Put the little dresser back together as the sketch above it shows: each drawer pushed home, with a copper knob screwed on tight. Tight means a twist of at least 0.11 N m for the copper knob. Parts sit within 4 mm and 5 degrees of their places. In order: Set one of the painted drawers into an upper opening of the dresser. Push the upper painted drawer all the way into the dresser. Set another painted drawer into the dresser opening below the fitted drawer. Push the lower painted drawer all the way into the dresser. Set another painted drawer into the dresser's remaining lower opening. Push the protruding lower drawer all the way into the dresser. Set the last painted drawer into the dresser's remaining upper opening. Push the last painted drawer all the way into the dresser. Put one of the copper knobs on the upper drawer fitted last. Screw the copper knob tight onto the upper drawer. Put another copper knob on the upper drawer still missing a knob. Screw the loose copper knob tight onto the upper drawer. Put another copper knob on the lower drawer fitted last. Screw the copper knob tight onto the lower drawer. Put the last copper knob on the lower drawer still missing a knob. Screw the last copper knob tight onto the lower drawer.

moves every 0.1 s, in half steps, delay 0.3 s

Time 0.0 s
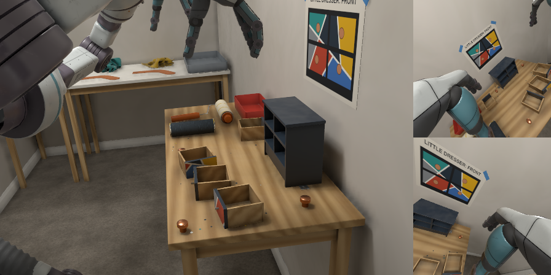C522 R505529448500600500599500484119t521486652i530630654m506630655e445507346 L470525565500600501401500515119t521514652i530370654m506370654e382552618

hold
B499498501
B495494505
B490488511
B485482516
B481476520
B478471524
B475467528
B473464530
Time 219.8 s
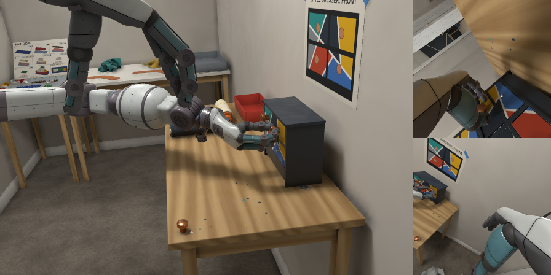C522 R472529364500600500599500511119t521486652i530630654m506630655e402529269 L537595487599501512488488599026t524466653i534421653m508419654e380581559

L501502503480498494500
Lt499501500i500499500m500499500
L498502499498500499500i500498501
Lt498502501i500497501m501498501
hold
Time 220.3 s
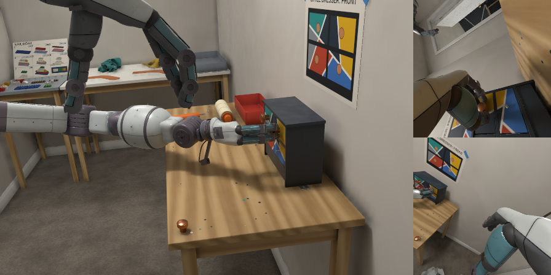C522 R472529364500600500599500511119t521486652i530630654m506630655e402529269 L537596488599500512489534593024t524465653i534421653m508419654e377599555

Lt498500501i500500501m501500501
Lt499496500i500504500m500504500
Lt499494500i500505500m500505500
Lt500494500i500506500m500505500
L500500500503500499500t500499500i499500500m500501500
Lt501488496i499504498m500505497
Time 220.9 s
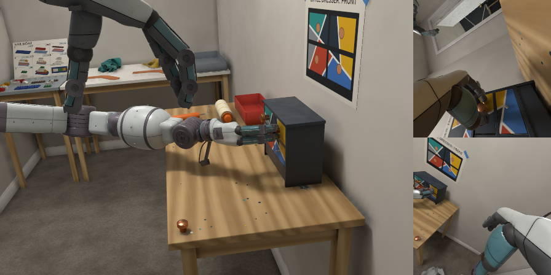C522 R472529364500600500599500511119t521486652i530630654m506630655e402529269 L536596488599499512489534593024t522465653i534420655m509420655e377600555

L501500498506500502500t502477492i498509496m499511495
L501500498519500503500t503473490i499511496m499513494
L501500498540500505500t503471489i499511496m499514494
L501498496564500508500i498511496m499515494
L502498497582500510500t502470489i498511497e520400520
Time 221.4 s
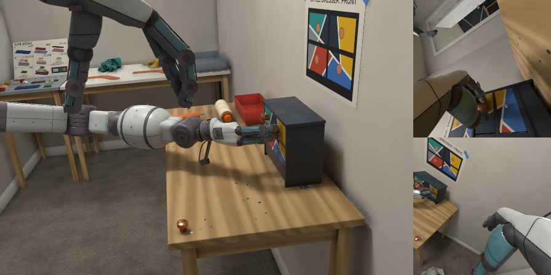C522 R472529364500600500599500511119t521486652i530630654m506630655e402529269 L537596488599499512489531595017t522461653i533425653m509422654e377599555

L502498497589500513500e525394514
L501498496594500514500
L502498494596500515500t501472489i498509496m500513494
L502498494591500514500t500474491i499508497m500512495
L502498494562500512500t500476492i499507498m500510496
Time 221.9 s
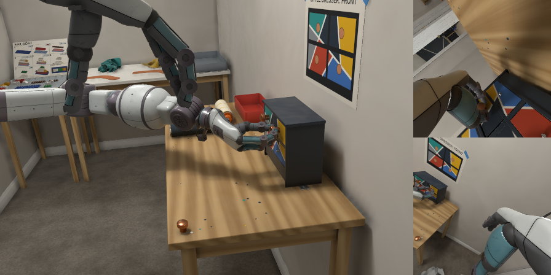C522 R472528364500600500599500511119t521486652i530630654m506630655e402529269 L537596488599498512488468594015t523460653i533427653m508423654e380582559

L502498494527500506500t499477492i499506498
hold
Lt498479493m500510496
Lt498483495i499505499m500508497
Lt499493499i500502500m500503499
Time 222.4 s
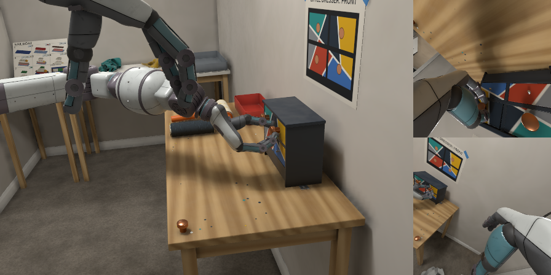C522 R472529364500600500599500511119t521486652i530630654m506630655e402529269 L537595488599499511492423564015t524461653i534427653m509423654e387567557

L503502492497500501500t500500499i500499500m499500500
L503500495493500500500t500500499m500499500
L503500495485500497500t500500499
L501502496452500493500t499499500i500499500m500498500
L499502497417502489500t499501500i500497500m500497500
L500504500396502487500t499501500i500495500m500496500
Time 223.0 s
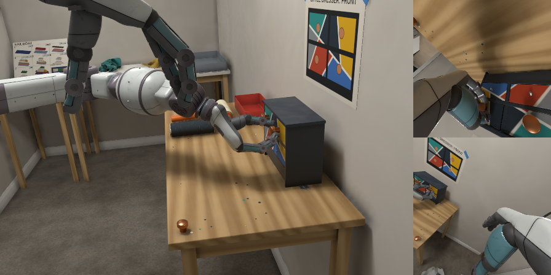C522 R472528364500600500599500511119t521486652i530630654m506630655e402529269 L537595488599500512492426566020t524464653i534425654m508422654e387567557

L501504503394502486500i500497500
L500506500393502485500t500500499
L499504502397500485500
L498504503431500488500
L498502503471498493500
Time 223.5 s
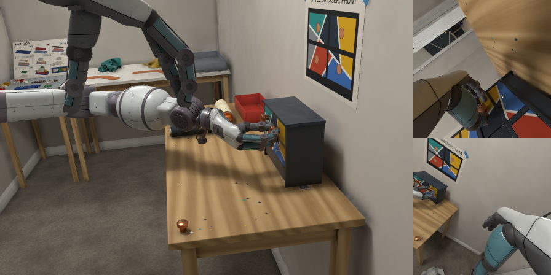C522 R472528364500600500599500511119t521486652i530630654m506630655e402529269 L537595487599501512488494599027t523467653i534421654m509418654e380583559

Lt499500501i500498501
L498502499499500497500i500497501
hold
Lt499500500i500498500
L501502498t499498500i500501500m500501500
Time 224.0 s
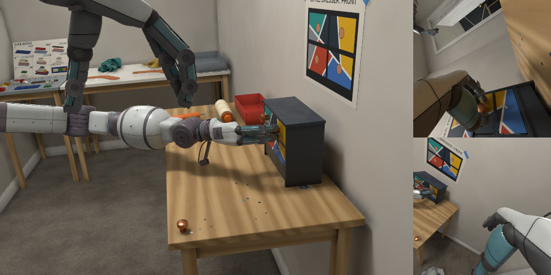C522 R472528364500600500599500511119t521486652i530630654m506630655e402529269 L536596488599500512489534593027t523467653i534420654m509418654e377600555

Lt499495500i500505500m500505500
Li500504500
Lt500495500i500505500m500505500
L500500500502500501500t500496499i500501500m500501500
Lt502484495i499507498m500507497
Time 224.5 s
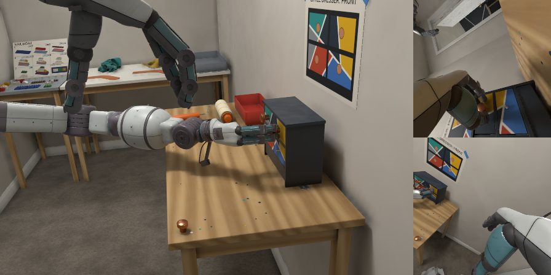C522 R472529364500600500599500511119t521486652i530630654m506630655e402529269 L537596488599499512489534593023t521464653i534421655m509420654e377599555

L500500500504500501500t503473490i498511496m499512494
L501500498521500501500t503471489i498512495m499514493
L501498498538500504500t503471489i498512496m499515493
L501498496562500507500t502471489m500516494
L501498496583500511500
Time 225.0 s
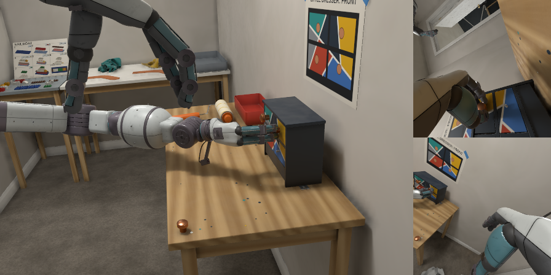C522 R472529364500600500599500511119t521486652i530630654m506630655e402529269 L537596488599499512489531594016t522460653i533426653m508422654e377599555

L501498496594500514500m500515494e526386515
L502498497596500515500t501472490i498509497m500513494
L503498495596500515500t500475491i499507497m499512495
L502498494591500514500t499477492i499506498m499511495
L502498494560500511500t498479493i499505498m499510496
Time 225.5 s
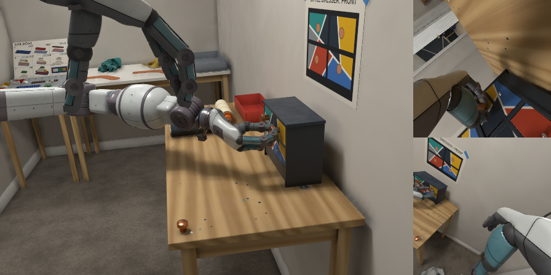C522 R472528364500600500599500511119t521486652i530630654m506630655e402529269 L537596488599498512488467594015t523460653i533427653m509423654e380581559

L503500492524500506500t498480493m500509496
L503500492
L502500494502500501500
Lt498478492i499507498m500510495
Lt498476492m500511495
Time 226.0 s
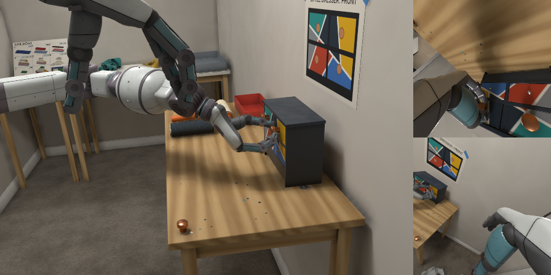C522 R472528364500600500599500511119t521486652i530630654m506630655e402529269 L537595488599499511492424564015t524461653i533427653m508423654e387565557

Lt498480494i499506498m500509496
Lt499492498i499502499m500503499
L503502492497502501500t500501500i500499500m499500500
L503502492491502499500m500499500
L502500494485500497500i500498500
L501502496454500494500t499499499m500498500
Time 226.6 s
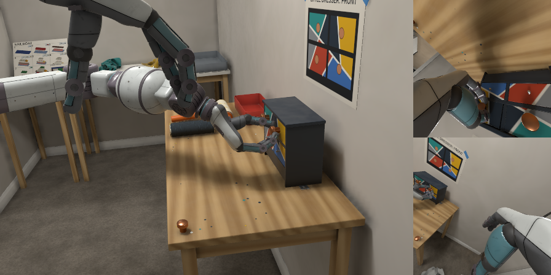C522 R472528364500600500599500511119t521486652i530630654m506630655e402529269 L537595488599500512492423564016t524461653i534427653m509423654e387565557

L502502497418500490500t499500499i500497500m500497500
L500504500405502488500t499501499i500496500m500496500
L499504502408502488500i500497500
L500502500411502487500
L498502499411500487500t501499500
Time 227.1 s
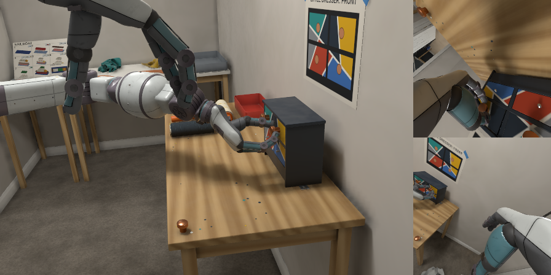C522 R472529364500600501599500511119t521486652i530630654m506630655e402529269 L537595487599500512490448585024t523467653i534424653m508421654e384573559

L499500502418500487500t501498500e483600475
L499504504447500489500
L501498506478498493500t500499500i500499500
Lt498501500i500498501m500499500
L499500497i500497501
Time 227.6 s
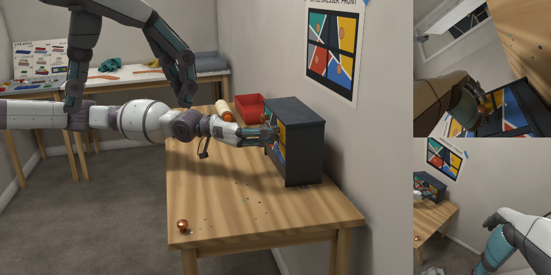C522 R472529364500600500599500511119t521486652i530630654m506630655e402529269 L537596487599501511489525596026t524467653i534421653m508418654e377597556

hold
Lt499500500i500500501m501501500
Lt499497500i500504500m501504500
hold
Lt500497501i500506500m500504501
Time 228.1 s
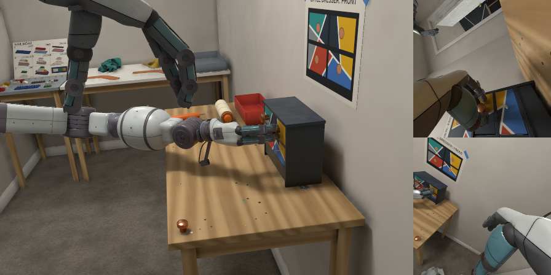C522 R472529364500600500599500511119t521486652i530630654m506630655e402529269 L537596488599499512489534593028t522466653i534419654m508417654e377601555

Lt500497500m500504500
Lt500496499i499502499m499502499
L500500500502500501500t501484495i499506497m499507496
L500500500503500499500t503473490i498511495m499512494
L500500500507502500500t503471489i498511496m499514494
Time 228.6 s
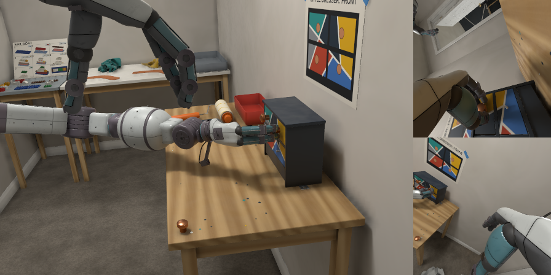C522 R472529364500600500599500511119t521486652i530630654m506630655e402529269 L537596488599499512489534593021t522464653i534424655m509422655e377601555

L500500500522502503500t503471490i498511496m499515494
L500498500539500506500
L501498498557500508500t502476492i499510497m500514495
L501498498570500510500t502473490i498511497m500515494
L502496497577500510500t501472490e519402515
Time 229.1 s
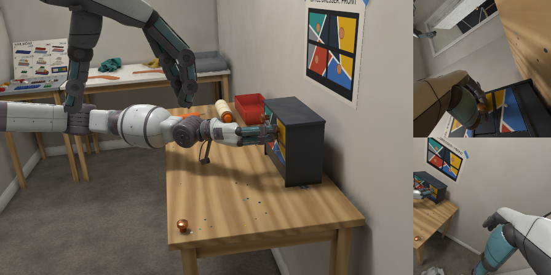C522 R472529364500600500599500511119t521486652i530630654m506630655e402529269 L537596488599499511489527596015t522460652i533427653m508422654e377597556

L501498496579500511500t500473490i498510497m499514494
L501498496579500511500t500475491i499509497m499513495
L502496494573500512500t499476492i499508497m500512495
L502496494547500509500t499478492i499507497m500511495
L502498494518500505500t497479493m500510496
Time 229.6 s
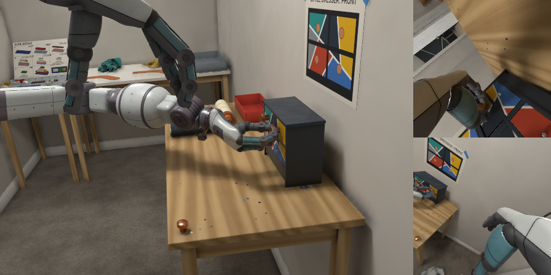C522 R472528364500600500599500511119t521486652i530630654m506630655e402529269 L537596488599498511489467594015t523461653i533428653m509423654e381578560

Lt496480493i499506498m500509496
L502500494502500501500t495480493
Lt495479493i498507498
hold
Lt496484495i499505498m500507497
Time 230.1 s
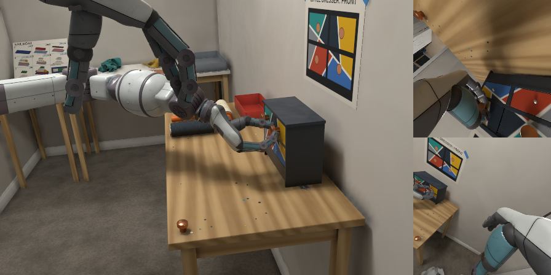C522 R472528364500600500599500511119t521486652i530630654m506630655e402529269 L537595488599499511491436576015t525461653i534427653m509424654e385568558

L502500494498500499500t499494498i500502499m500502499
L502500494496500499500t500500499i501500500m500499500
L502500494493502500500t500501500i500499500
L502498497484502499500i500498500m500499500
L501500498454500494500t499499500i500498500m500498500
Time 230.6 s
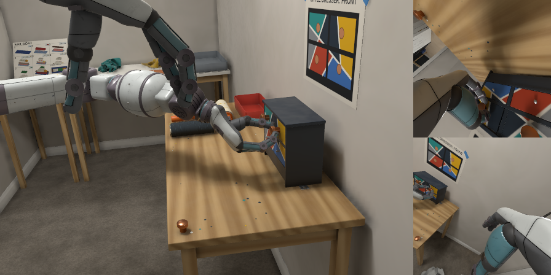C522 R472528364500600500599500511119t521486652i530630654m506630655e402529269 L537596488599499512490436576016t526462653i534427653m509424654e385568558

L501502498426500490500t499501500i500497500m500496500
L500504500417500489500t499502499i500496500m500496500
L500504500417502489500i500497500
L500504500442502491500
L499502502473500494500
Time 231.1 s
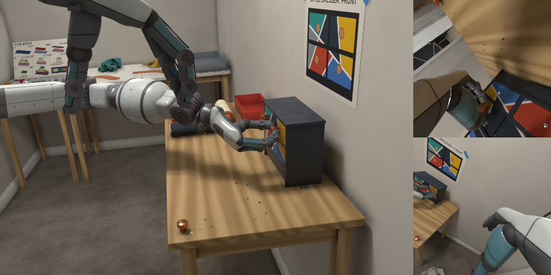C522 R472528364500600501599500511119t521486652i530630654m506630655e402529269 L537595487599500512489470595023t525466653i534424653m509420654e382576559

Lt499499500i500498500m500499500
Lt498499501i500497501
Lt497500501i500496501
hold
Lt498499500i500501500m500502500
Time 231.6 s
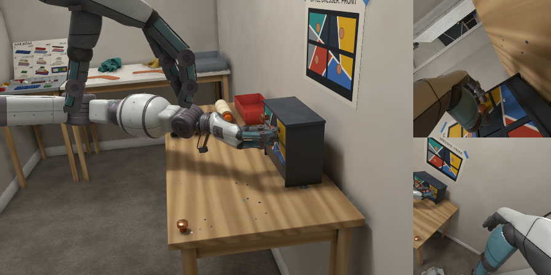C522 R472528364500600500599500511119t521486652i530630654m506630655e402529269 L537596487599500512488504599027t525467652i534421653m509418654e378590558

Lt499496500i500504500m500504500
Lt499495500
Lt500499500i500504500m500504500
Li500502500m500501500
Lt501490498i499504499m500504499
L500500500503500499500t502477493i498509497m499509496
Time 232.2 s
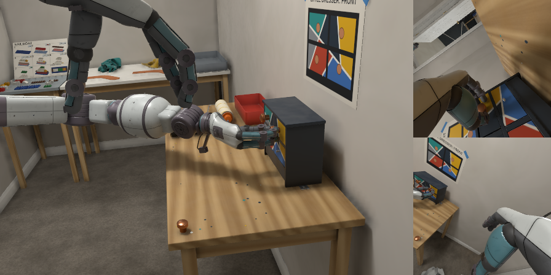C522 R472529364500600500599500511119t521486652i530630654m506630655e402529269 L537596488599499512488504599023t522465653i534421654m509421654e378590558

Lt503468488i498513495m499513494
L499498497509500501500t503470489m499514494
L499498497524500504500t503470489i498511496m499515493
L501498496544500505500i498510497
L501498496566500509500t501471489
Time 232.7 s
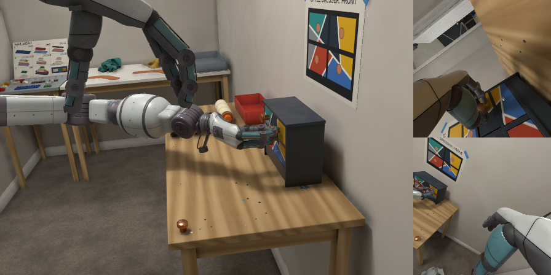C522 R472529364500600500599500511119t521486652i530630654m506630655e402529269 L537596488599499512488502599016t522461652i533427653m509423654e378590558

L501498496579500511500m500513494
L501500496587500514500t497472489m501512495
L501500496578500513500t495473490m501511495
L502500497548500507500t493474491m500510496
Lt491476491i499510496m500509496
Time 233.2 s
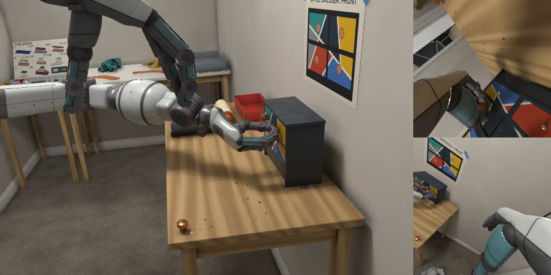C522 R472528364500600500599500511119t521486652i530630654m506630655e402529269 L537595488599498512489460591014t527460652i533426653m507425653e382574560

Lt489477492m500507497
Lt488479492i499509497
L501502496t494487496i499506498m500504498
Lt498497500i499501500m500501500
Lt500501500i500499500m500499500
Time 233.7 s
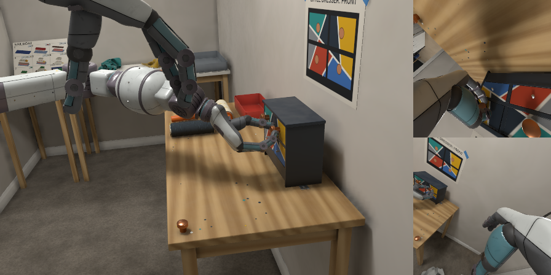C522 R472528364500600500599500511119t521486652i530630654m506630655e402529269 L537595488599499511491430571013t530460652i534426653m508426653e386564558

hold
Lt499500499i500499500m500499500
L502500497502500501500t499500500i500498500m500499500
Lt499503500i500496500m500496500
L499500497502500501500t495507500i500491500m500491500
L498500499t491512500i500488501m501488501
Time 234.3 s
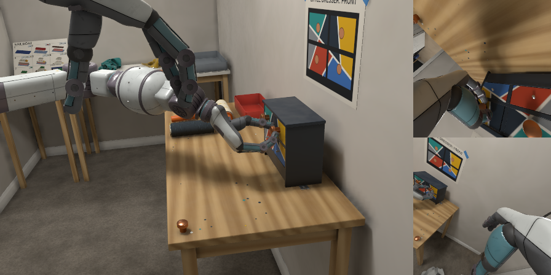C522 R472529364500600500599500511119t521486652i530630654m506630655e402529269 L537595488599499511491430570017t531463653i534425653m508425653e386564558

L494500498t489514500i500489501m501489501
L486500500t494507500i500493501m501493501
L471500498t498501500
L449500493494500498500
L422500480482500498500i500499500m500499500
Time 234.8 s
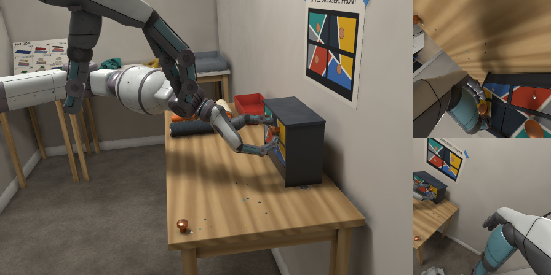C522 R472529364500600500599500511119t521486652i530630654m506630655e402529269 L536595487599500512492429570044t522476653i534412654m509412654e386564557

L404500468467500500500
L405500452453500503500
L413502439443498506500
L424502426439496513500
L431502424441494521500
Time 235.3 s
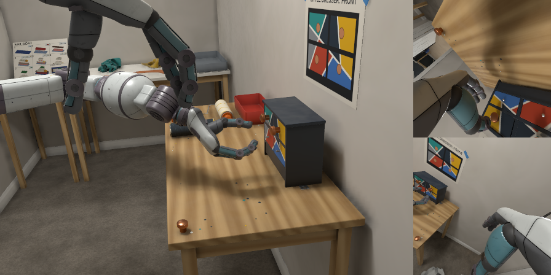C522 R472529364500600501599500511119t521486652i530630654m506630655e402529269 L518595482599502512491441581045t521475653i534409655m509409655e376570564

L435502424445492529500
L439502425451488535500
L444502425457486541500
L451504429462486547500
L457504434469488551500
